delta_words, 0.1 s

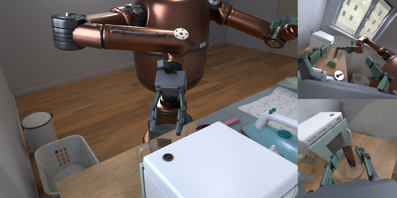R 27 377 542, -18 53 -83, -98 0 21, 61. L 446 179 751, -91 7 -40, -41 -22 89, 138. Camera 561, -3 46 89, 100 6 0

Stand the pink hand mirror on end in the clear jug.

R right 9 up 30 away 25 tipaway 3 cw 2 tipright 2 open 40 L right 0
